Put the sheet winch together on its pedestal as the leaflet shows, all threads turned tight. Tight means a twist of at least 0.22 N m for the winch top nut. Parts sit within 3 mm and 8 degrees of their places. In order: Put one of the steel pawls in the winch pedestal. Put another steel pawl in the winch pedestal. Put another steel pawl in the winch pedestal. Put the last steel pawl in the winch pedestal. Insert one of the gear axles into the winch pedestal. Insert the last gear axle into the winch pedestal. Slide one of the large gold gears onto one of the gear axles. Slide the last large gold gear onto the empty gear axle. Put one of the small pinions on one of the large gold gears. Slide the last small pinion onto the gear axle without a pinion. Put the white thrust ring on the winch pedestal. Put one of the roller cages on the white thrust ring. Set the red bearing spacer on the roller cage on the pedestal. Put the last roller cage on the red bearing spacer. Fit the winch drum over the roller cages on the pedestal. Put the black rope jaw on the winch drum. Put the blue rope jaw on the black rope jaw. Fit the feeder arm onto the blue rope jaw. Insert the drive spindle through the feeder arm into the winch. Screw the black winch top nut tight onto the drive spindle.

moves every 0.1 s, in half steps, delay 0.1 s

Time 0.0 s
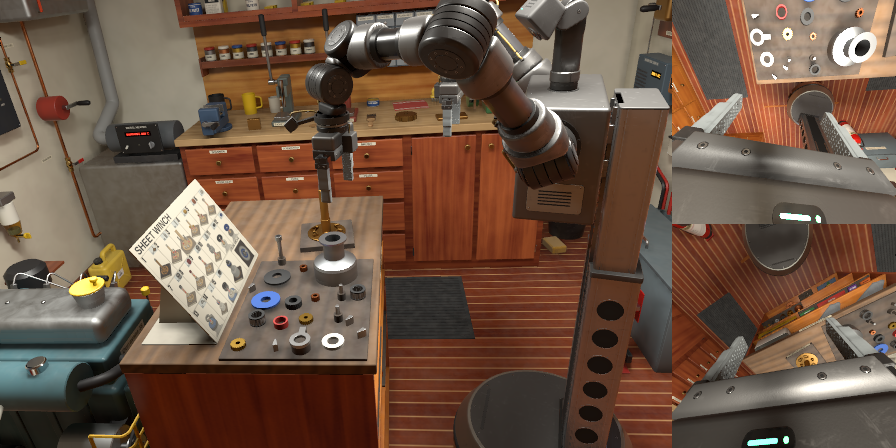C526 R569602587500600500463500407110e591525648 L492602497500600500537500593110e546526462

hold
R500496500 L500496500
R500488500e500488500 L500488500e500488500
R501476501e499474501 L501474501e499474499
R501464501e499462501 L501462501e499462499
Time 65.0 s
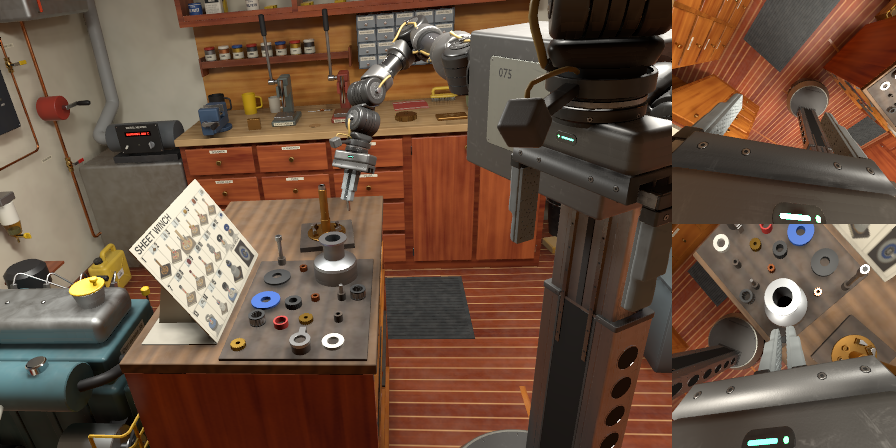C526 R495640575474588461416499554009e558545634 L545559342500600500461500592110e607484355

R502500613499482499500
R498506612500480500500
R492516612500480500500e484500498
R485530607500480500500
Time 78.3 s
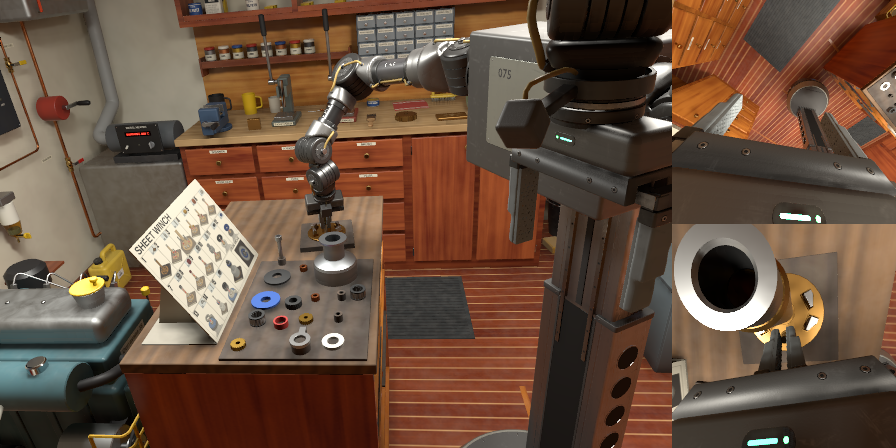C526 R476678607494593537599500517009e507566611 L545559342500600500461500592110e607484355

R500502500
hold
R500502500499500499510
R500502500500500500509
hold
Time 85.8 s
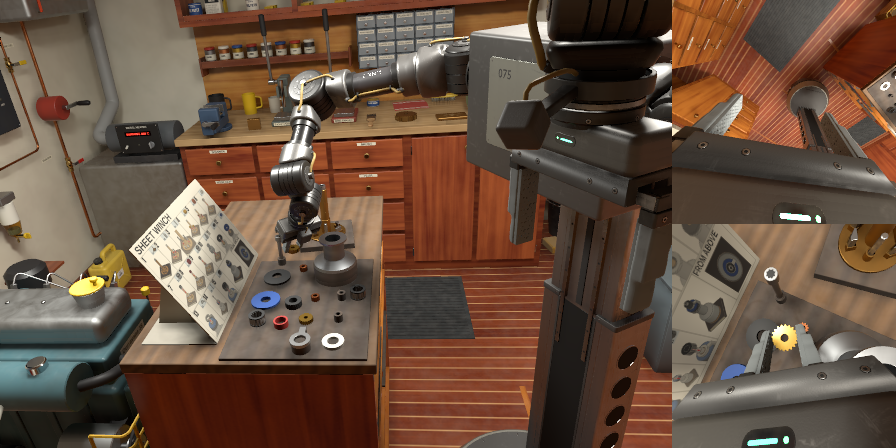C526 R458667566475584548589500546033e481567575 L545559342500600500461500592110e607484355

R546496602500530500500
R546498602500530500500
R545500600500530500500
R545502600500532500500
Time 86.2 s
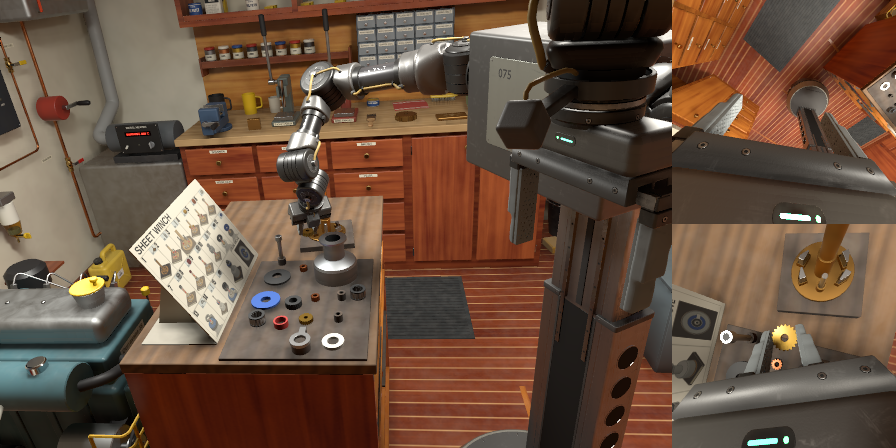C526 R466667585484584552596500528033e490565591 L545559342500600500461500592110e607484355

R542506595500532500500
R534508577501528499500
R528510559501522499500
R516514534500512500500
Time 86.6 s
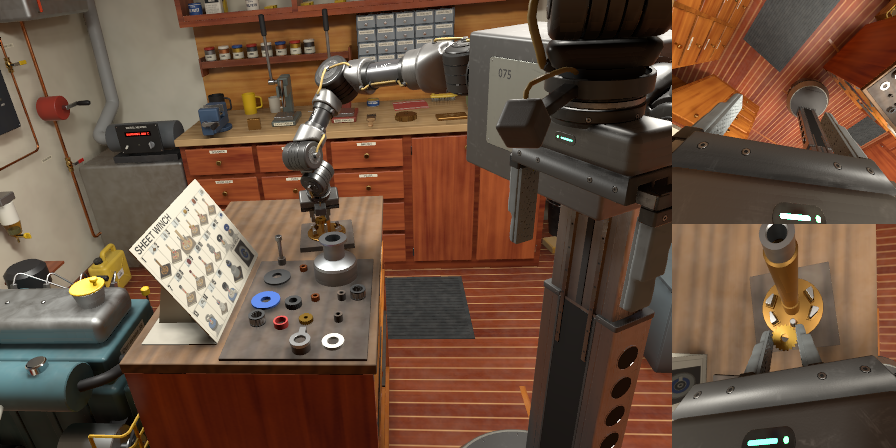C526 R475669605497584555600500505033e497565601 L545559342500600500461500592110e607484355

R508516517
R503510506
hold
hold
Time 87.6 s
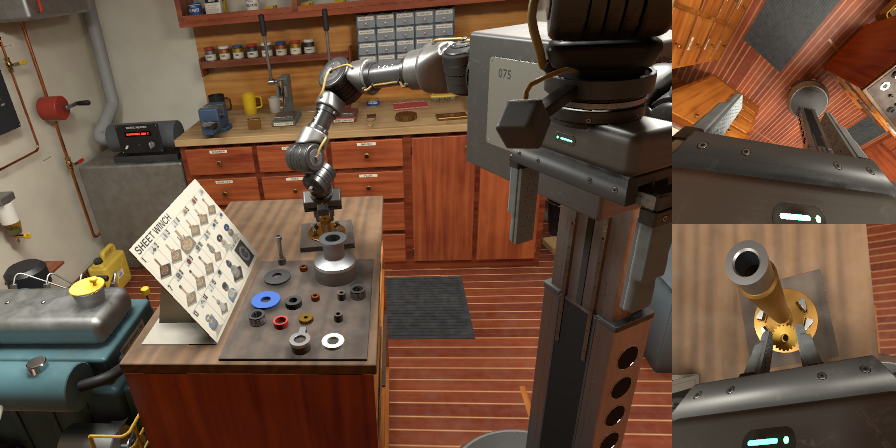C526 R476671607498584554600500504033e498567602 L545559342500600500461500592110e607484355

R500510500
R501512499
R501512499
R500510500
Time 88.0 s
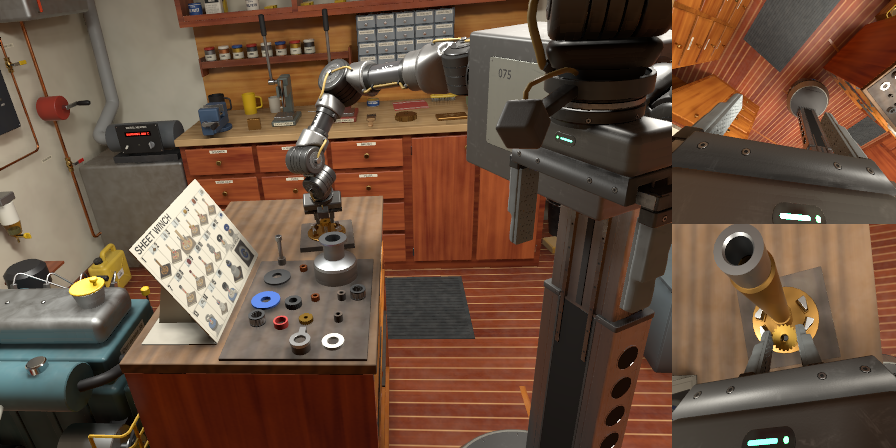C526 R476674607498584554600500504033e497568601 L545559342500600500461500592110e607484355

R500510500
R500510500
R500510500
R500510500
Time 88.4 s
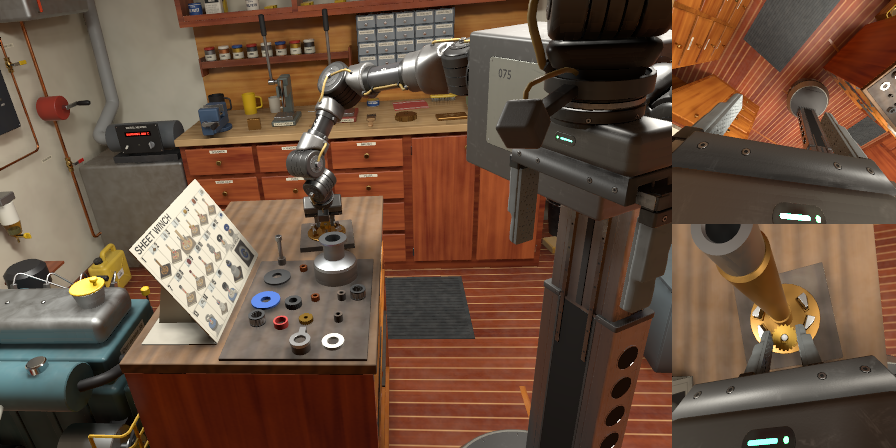C526 R476676607498584554600500504033e497569600 L545559342500600500461500592110e607484355

R501510499
R501510499
R500510500
R500510500
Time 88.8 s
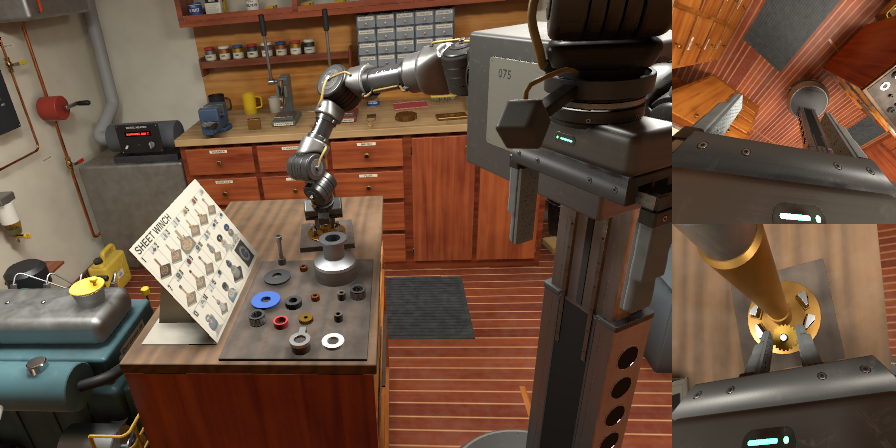C526 R476679607498584554600500504033e497571599 L545559342500600500461500592110e607484355

R500510500
R500510500
R500508500
hold
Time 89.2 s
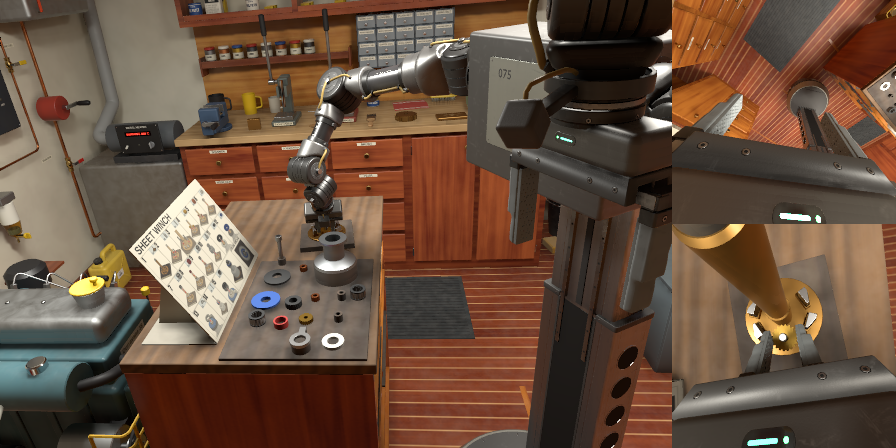C526 R476681607498584554600500504033e496572598 L545559342500600500461500592110e607484355

hold
R500500500
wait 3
R500500500500500500510
R500500500500500500508
hold
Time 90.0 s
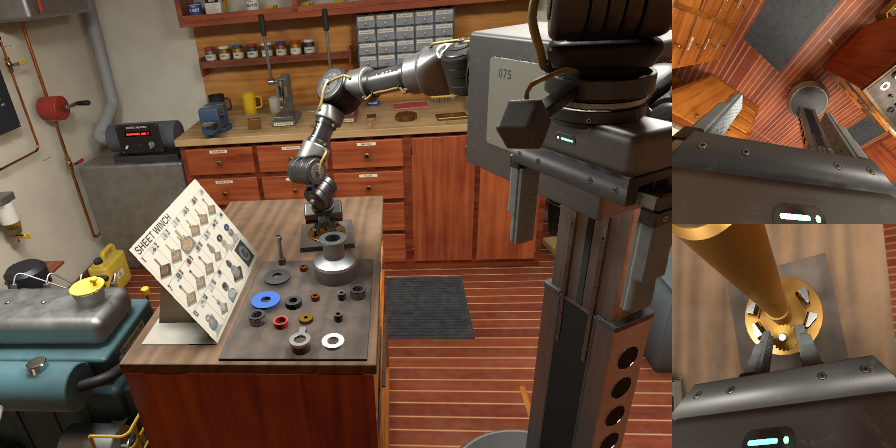C526 R476681607498584554600500504034e496572598 L545559342500600500461500592110e607484355

hold
R500494500
R501480499
R500464486494500500500
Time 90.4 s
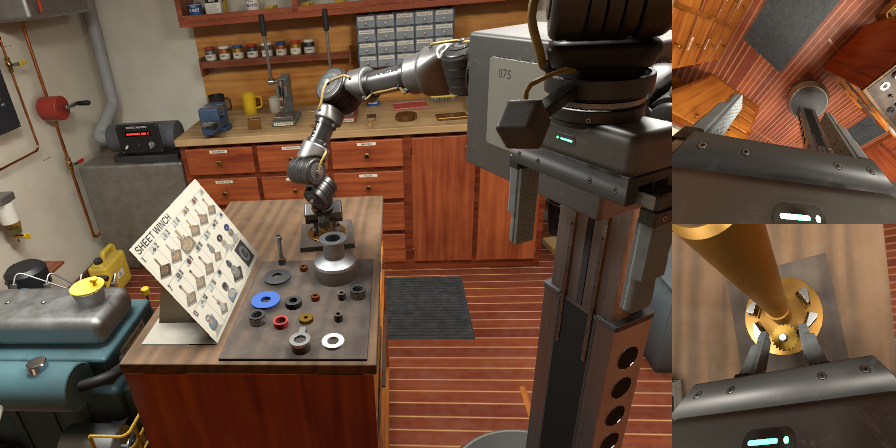C526 R476680607498584554600500504041e496571599 L545559342500600500461500592110e607484355

R496446460483500499500
R492436436475500499512
R491436418469500499500
R490444405466500499500
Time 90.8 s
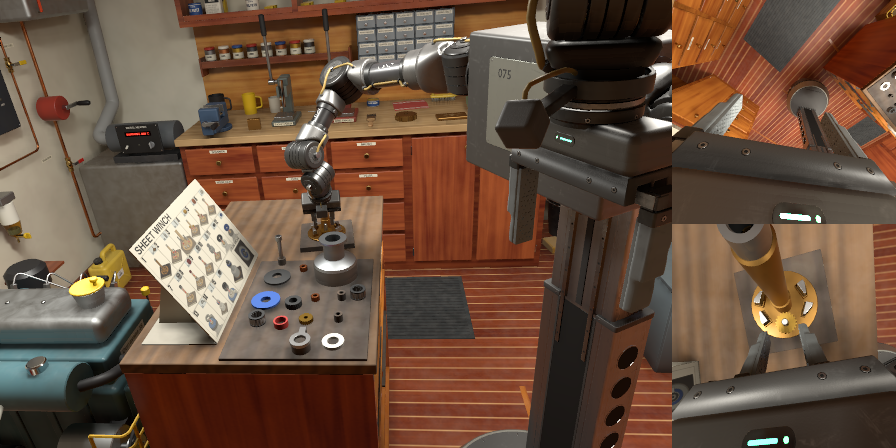C526 R475669597498590543600500504041e500563605 L545559342500600500461500592110e607484355

R488450396466500499500
R488456394468502498500
R486462392468502498500e489480491
R486466389466500499500
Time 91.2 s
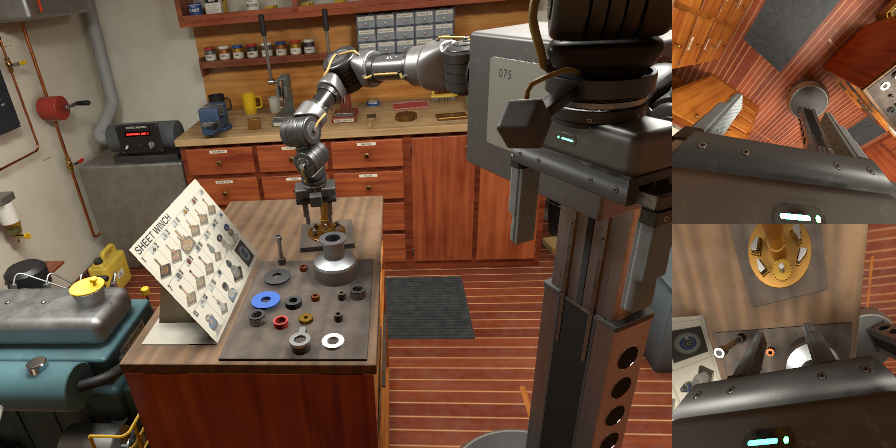C526 R473658575499598520600500503053e500559605 L545559342500600500461500592110e607484355

R486470386467500500500
R488474385466500499500
R488480385466500499500
R487488384466500499500
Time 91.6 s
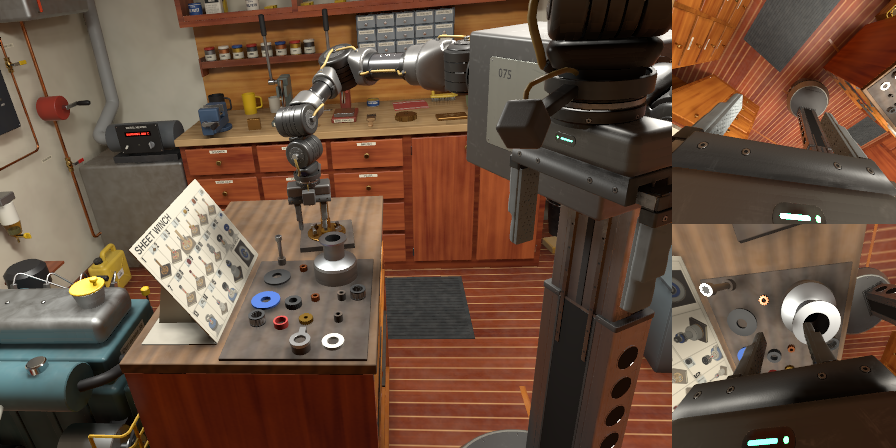C526 R470652551500600496600500503053e497558602 L545559342500600500461500592110e607484355

R485498385466500499500e481508477
R485508385463500499500e480516472
R488520388463500499500e481528471
R489534392465500500500
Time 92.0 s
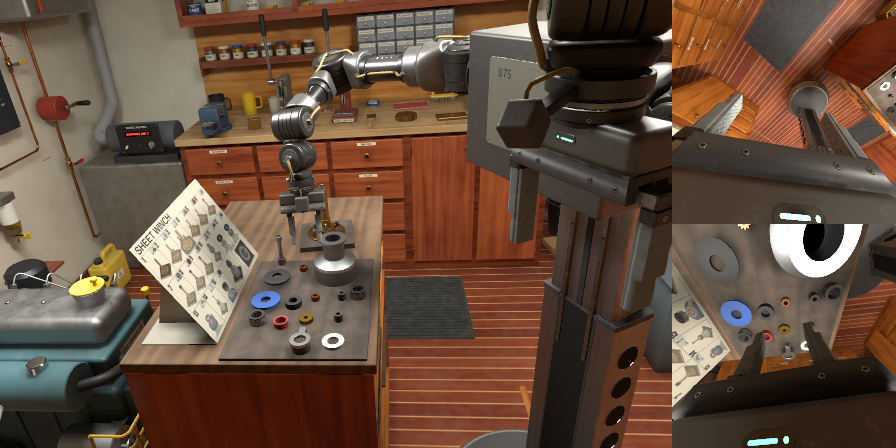C526 R468652526501596471600500503053e492561595 L545559342500600500461500592110e607484355

R489552403467500500500
R488568418470500501500
R492584439476500501500
R494588459482502501500
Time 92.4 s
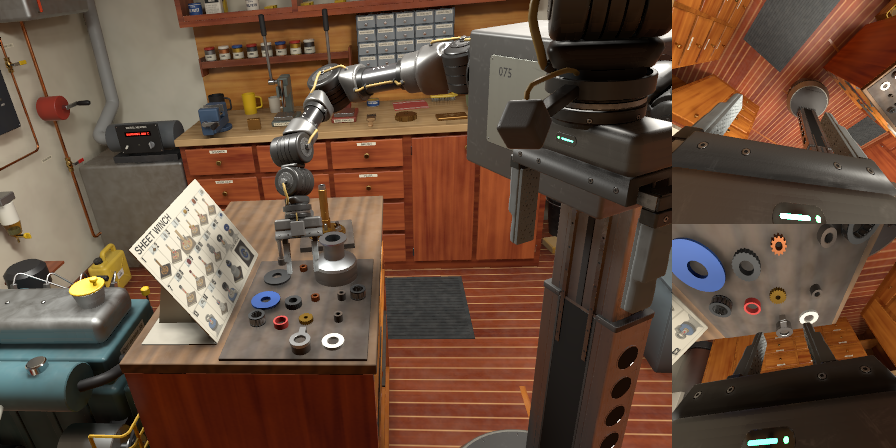C526 R466664507502587451600500504053e490573588 L545559342500600500461500592110e607484355

R498580477
R497566491e495536474
R500548500
R500528500
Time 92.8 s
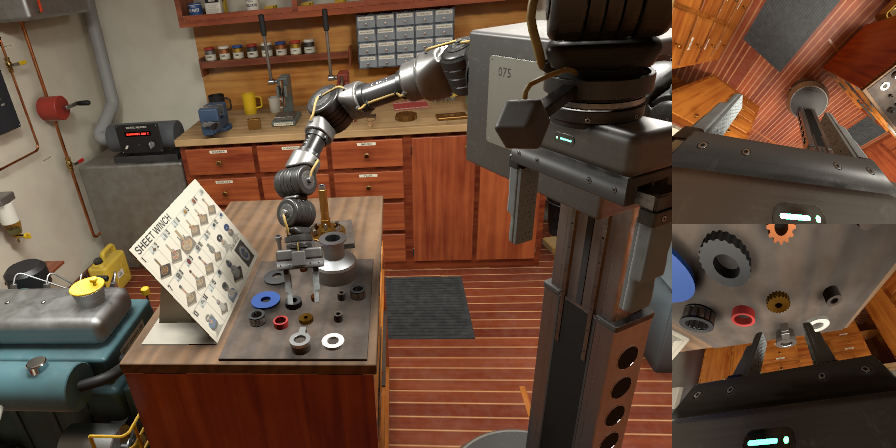C526 R465679502502584446600500503053e489582582 L545560342500600500461500592110e607484355

R501512501
hold
hold
hold
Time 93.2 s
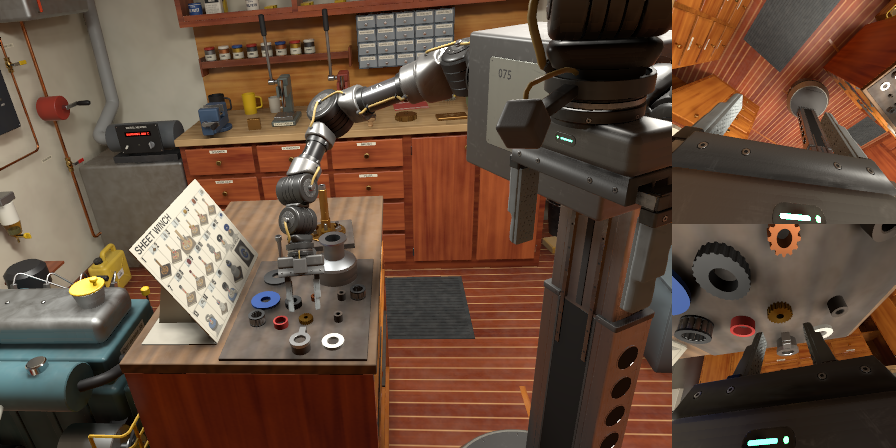C526 R465681502502584446600500503053e489583582 L545559342500600500461500592110e607484355

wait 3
R499512501
R497524503
R499530501
R499528501
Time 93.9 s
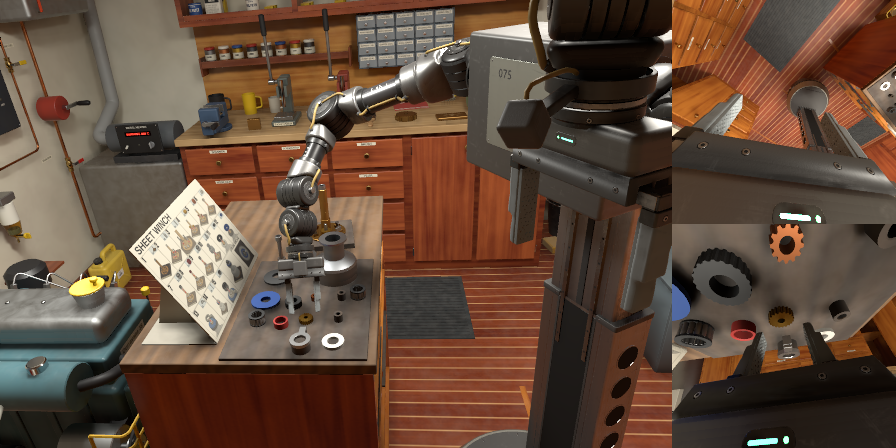C526 R465685503502584446600500503053e489585581 L545559342500600500461500592110e607484355

R500520500
R500512500
hold
hold
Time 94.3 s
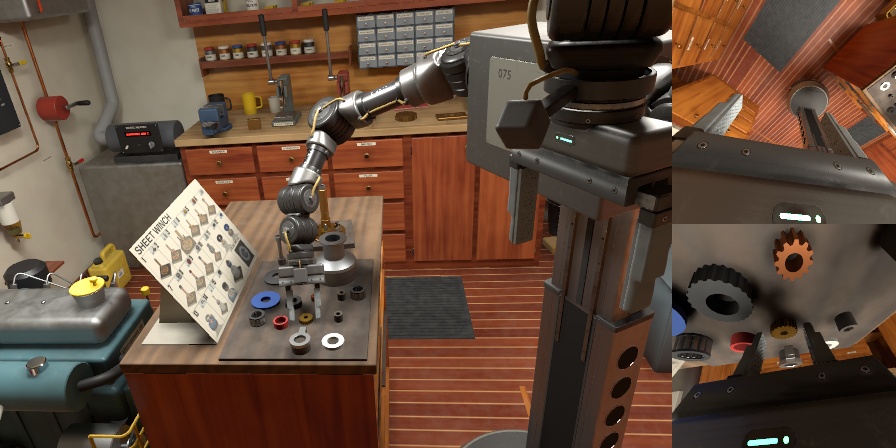C526 R465689503502584446600500503053e490587579 L545559342500600500461500592110e607484355

R500500500500500500473
hold
hold
hold
hold
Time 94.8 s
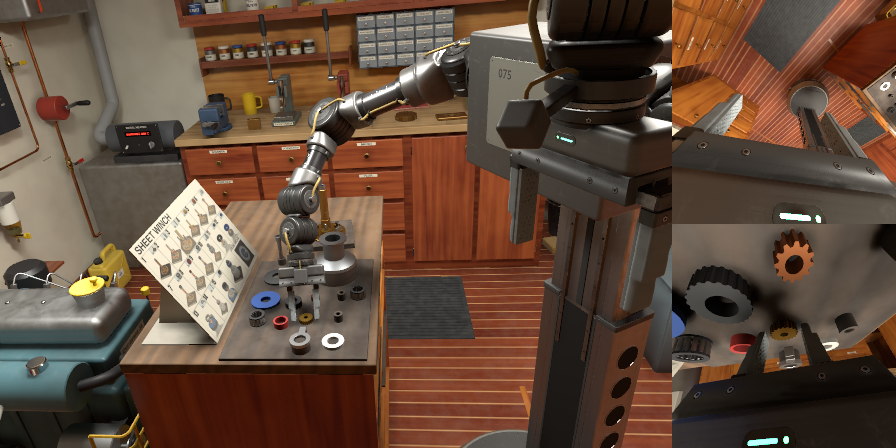C526 R465689503502584446600500503033e490588579 L545559342500600500461500592110e607484355

hold
R501496501
R500484503500500500492
R498466507
R495444524
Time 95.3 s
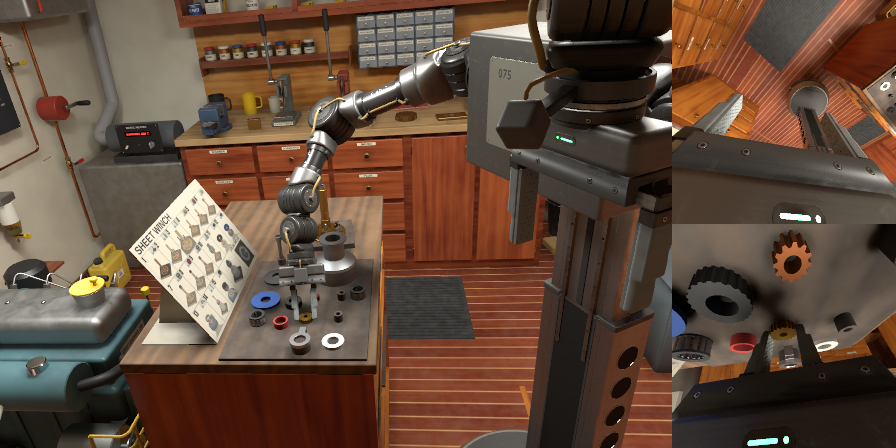C526 R465687503502584446600500503033e490585581 L545559342500600500461500592110e607484355

R491430549
R489432570
R487440586
R486450596e532452560
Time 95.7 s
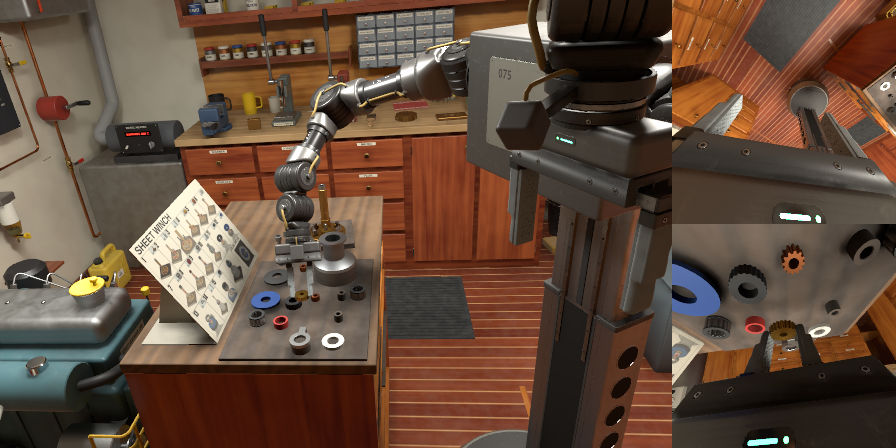C526 R462672517501584446600500503033e494575594 L545559342500600500461500592110e607484355

R486456601e534456556
R487462603e534460551
R487466603
R488472604
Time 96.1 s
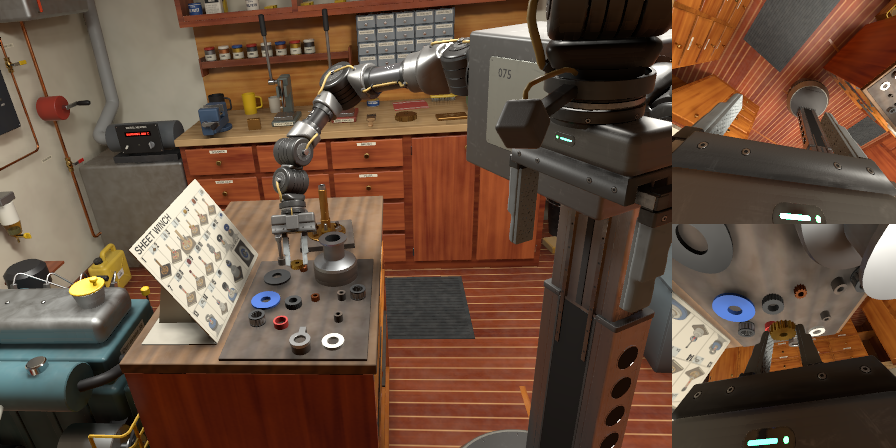C526 R460664536501584446600500503033e501567605 L545559342500600500461500592110e607484355

R488474607
R488476607
R490480606
R493484606
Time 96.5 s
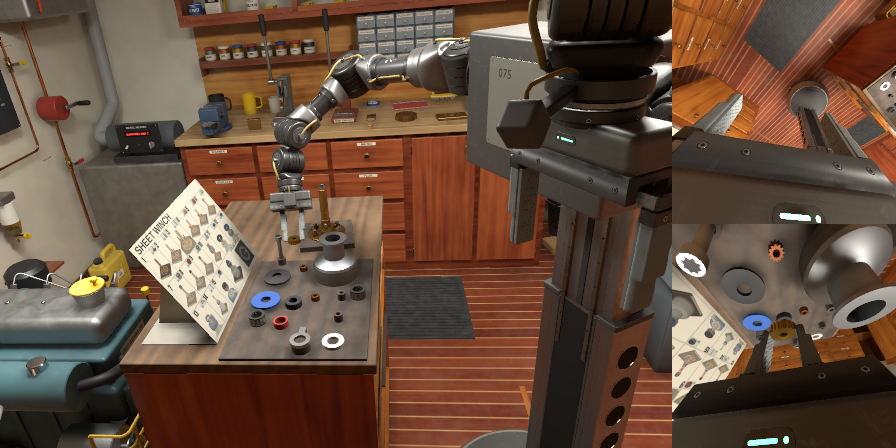C526 R457659558501584446600500503033e507563611 L545559342500600500461500592110e607484355

R495486609
R497488607
R499490610
R502496610
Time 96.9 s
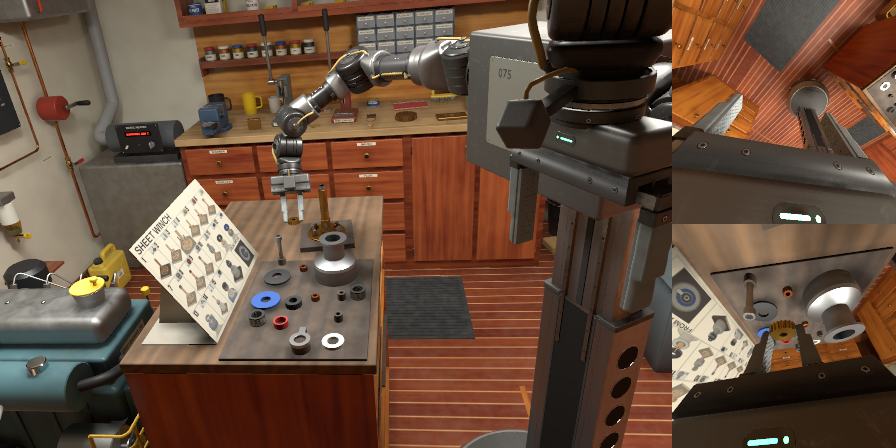C526 R456656581501584445600500503033e510562614 L545559342500600500461500592110e607484355

R504500609
R511506608e479512481
R517510605e477520478
R527518601e486532483
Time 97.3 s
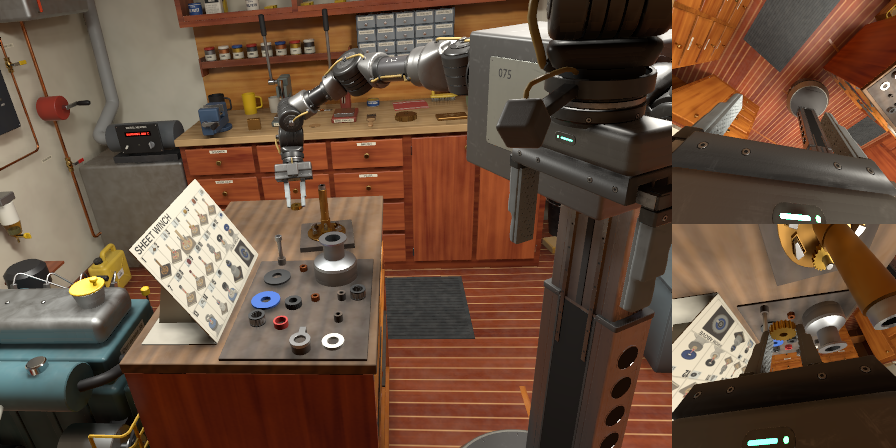C526 R457656605502584445600500503033e506564610 L545559342500600500461500592110e607484355

R538528590
R550538568
R558544544
R559544519
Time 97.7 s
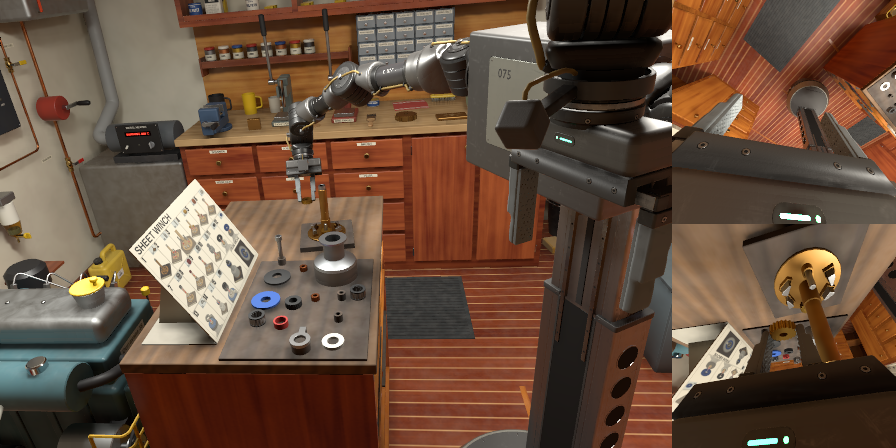C526 R465663621502584446600500503033e509572611 L545559342500600500461500592110e607484355

R552538500
R536528491
R522520491
R509510495
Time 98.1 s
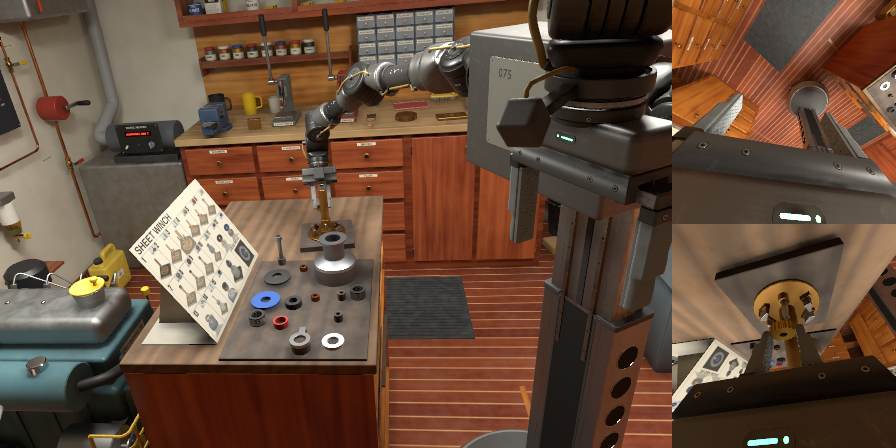C526 R475670622502584446600500503033e515572616 L545559342500600500461500592110e607484355

hold
hold
hold
hold
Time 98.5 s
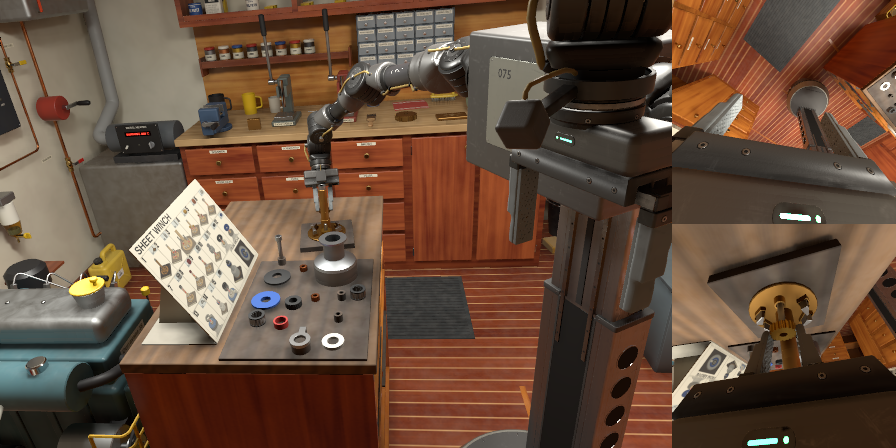C526 R475671622502584446600500503033e515572616 L545559342500600500461500592110e607484355

R501500499
R501504499
R501508499
R500510500
R500510500
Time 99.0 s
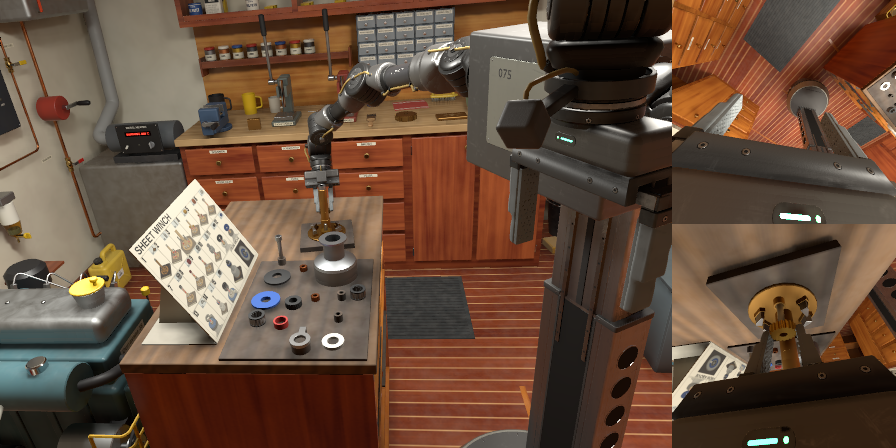C526 R476672622502584446600500503033e515574615 L545559342500600500461500592110e607484355

R501510501
R501510501
R500510500
R500510500
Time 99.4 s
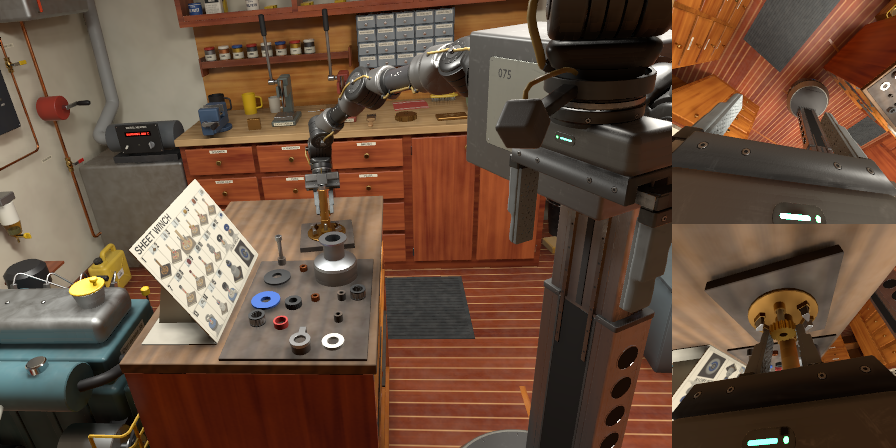C526 R476675622502584446600500503033e515576614 L545559342500600500461500592110e607484355

R500510500
R500510500
R500510500
R500510500
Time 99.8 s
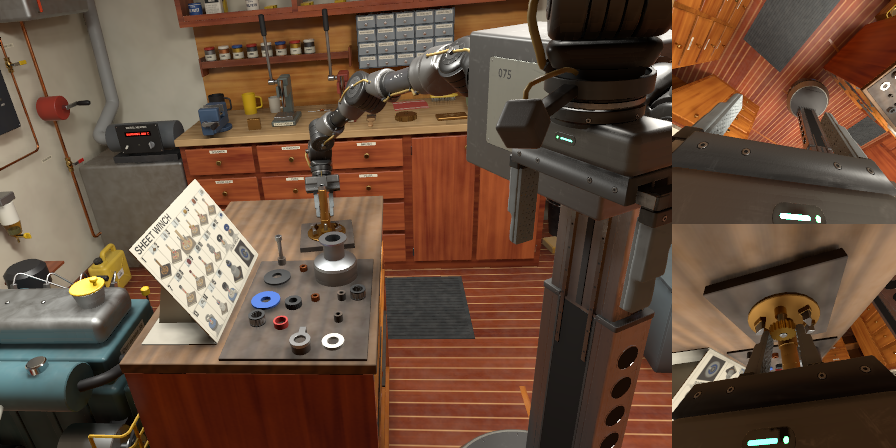C526 R476677622502584446600500503033e515579613 L545559342500600500461500592110e607484355

R501510499
R501510499
R500510500
R500510500
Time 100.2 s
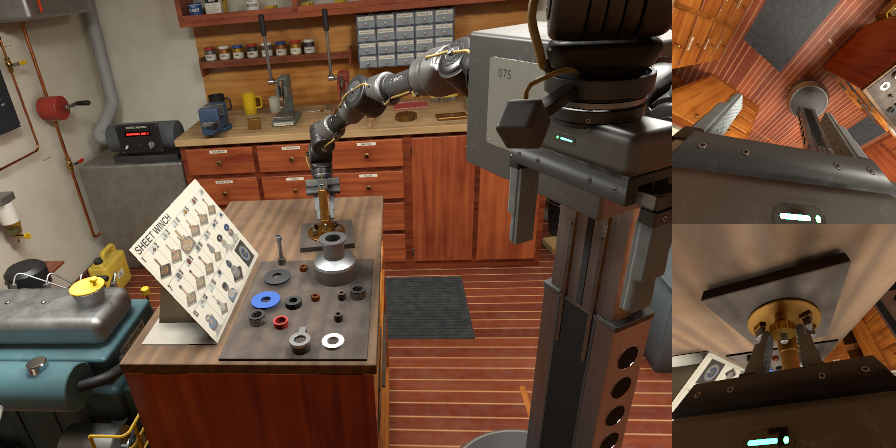C526 R476679622502584446600500503033e514581612 L545559342500600500461500592110e607484355

R500510500
R500508500
hold
hold
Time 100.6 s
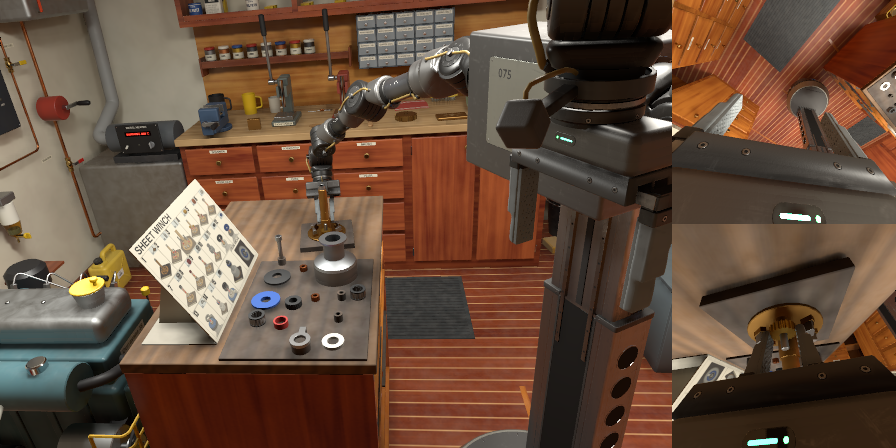C526 R476681622502584446600500503033e514584611 L545559342500600500461500592110e607484355

R501500501500500500510
R501500501500500500508
R500500500
hold
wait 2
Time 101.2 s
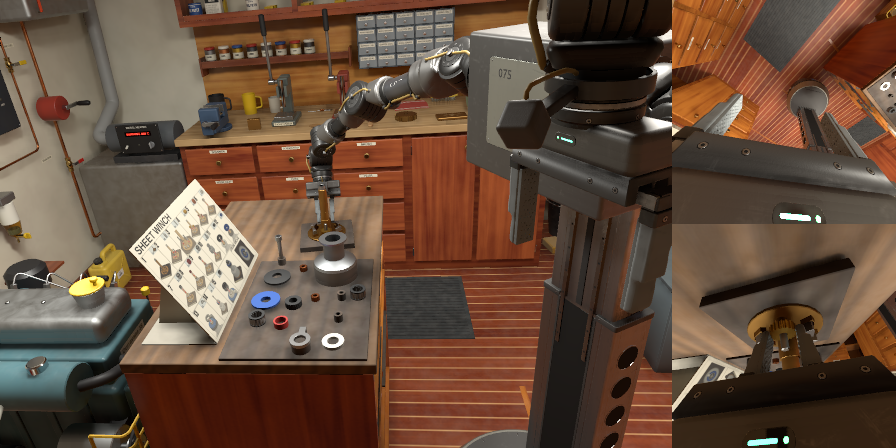C526 R476681622502584446600500503041e514584611 L545559342500600500461500592110e607484355

R499498501
R496484504
R489468505
R474446513
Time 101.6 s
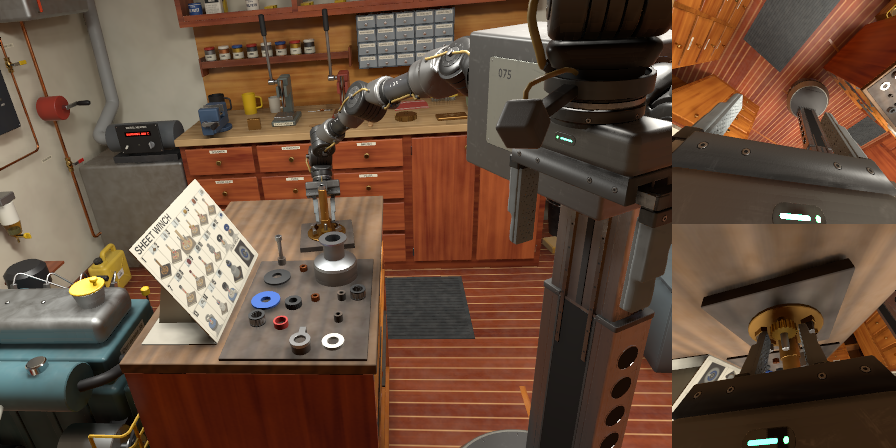C526 R475679622502584446600500503041e514581611 L545559342500600500461500592110e607484355

R460430519503500500500
R447418520511502500500
R442412511517504501500
R442418494521506499500e469430491
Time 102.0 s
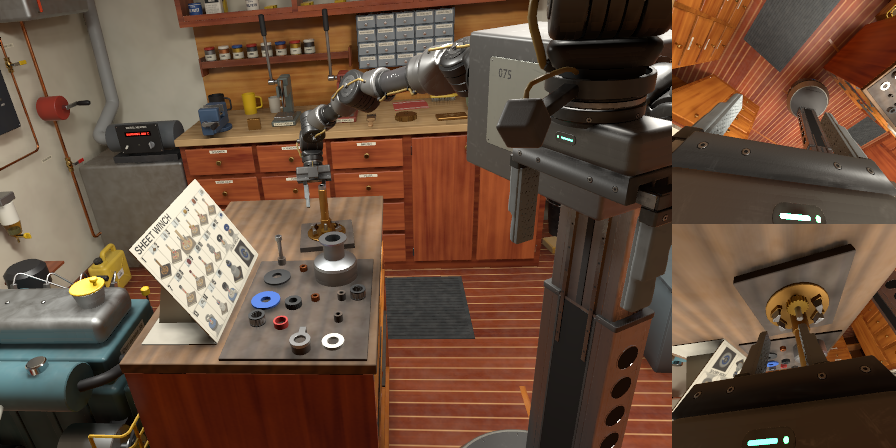C526 R466664626501587450600500502041e508570611 L545559342500600500461500592110e607484355

R447430473524508499500e484434498
R458448449530508497500
R471468434533508497500
R481488422535508497500
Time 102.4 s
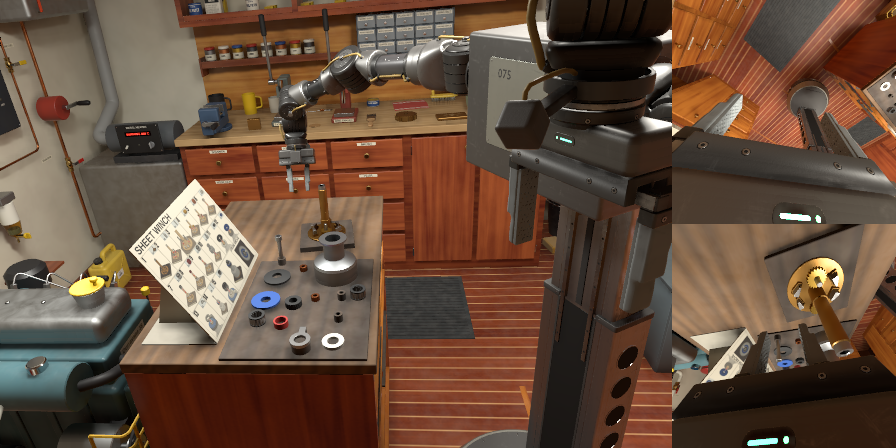C526 R456651619499595468600499496041e509557613 L545560342500600500461500592110e607484355

R487504413537510498500
R492518406537508498500
R499530402535508497500
R504540403534508495500
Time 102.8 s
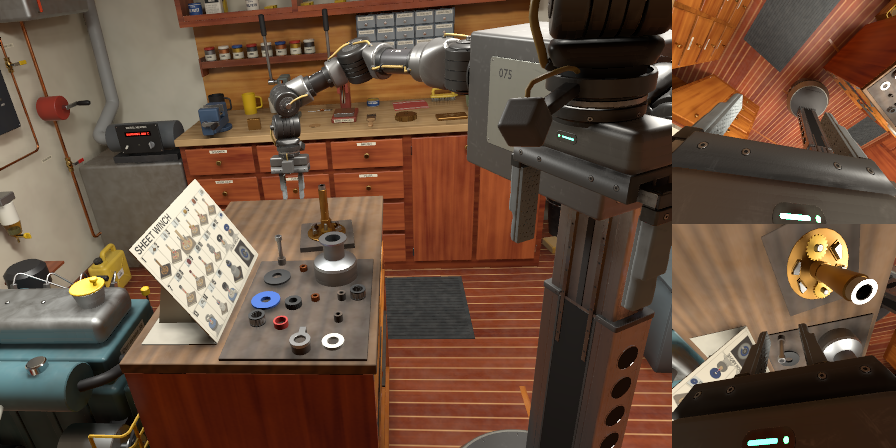C526 R454653601499600494599500489041e507556612 L545559342500600500461500592110e607484355

R510546406531510495500e431512436
R514552410530510494500
R515554414528508495500
R517560421528508495500
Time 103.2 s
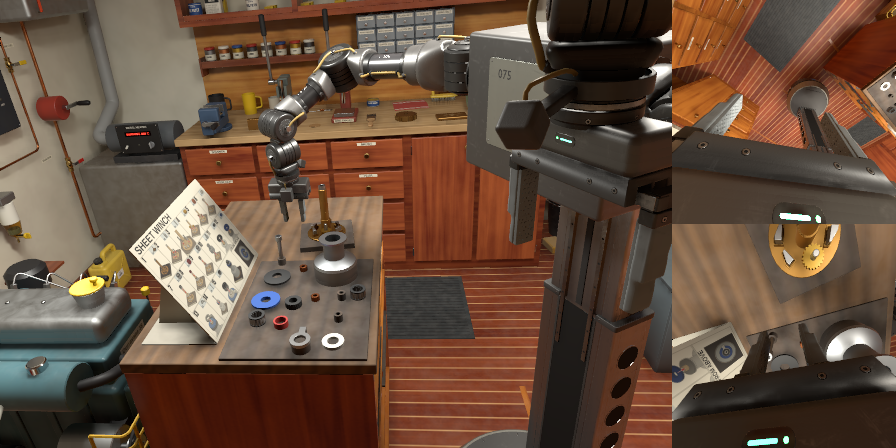C526 R456663581503598518599500483041e492561596 L545559342500600500461500592110e607484355

R516562430526508495500
R513560444521506494500
R510554458516504496500
R508542476509502497500
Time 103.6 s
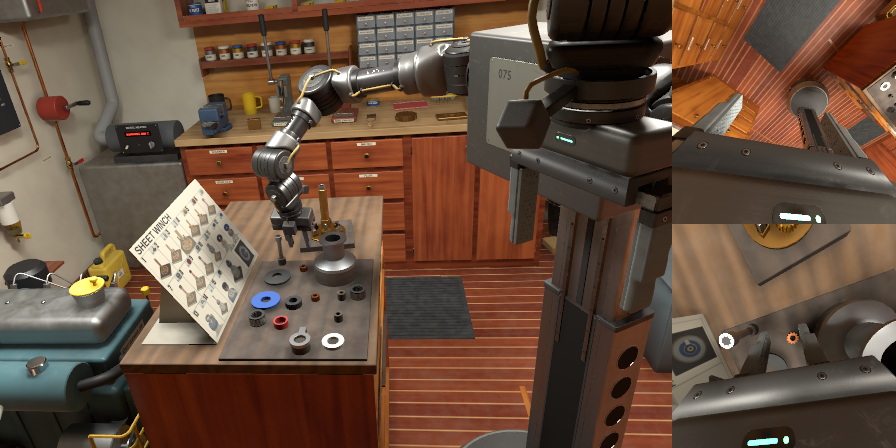C526 R460676567508594534598500478041e483571576 L545560342500600500461500592110e607484355

R505530490
R501514499
hold
hold
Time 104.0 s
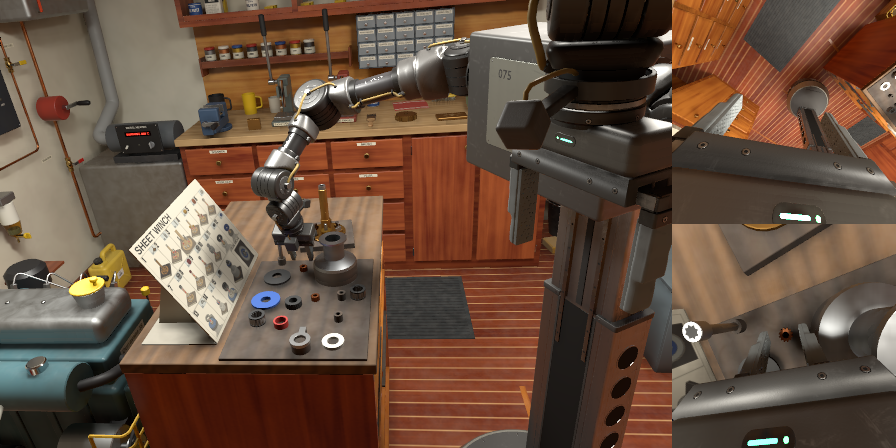C526 R460681565509593537597500477041e482574572 L545559342500600500461500592110e607484355

R499500499
hold
hold
hold
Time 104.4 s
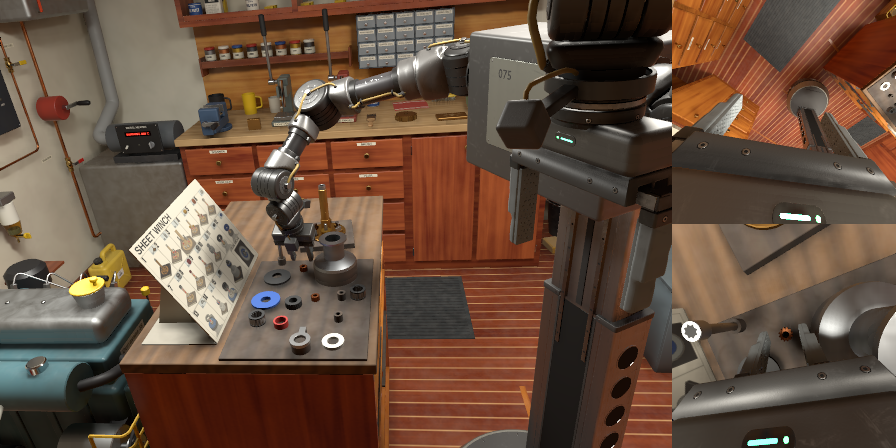C526 R460681565509593536597500478041e482574572 L545560342500600500461500592110e607484355

R500512503
R500526503
R500532500
R500530500
